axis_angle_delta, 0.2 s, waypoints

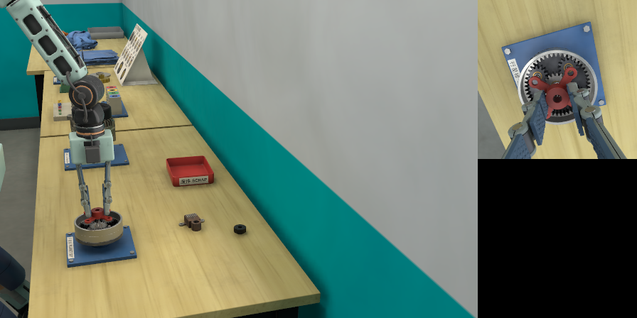R 331 -162 891, 0 -1 -100, 100 1 0, 29. Base. Camera 305 -1479 1486, 26 90 -35, 96 -27 1

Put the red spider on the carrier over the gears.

position: 0.0 0.0 -0.8; gripper: 1.5
base: 0.0 0.0 0.0
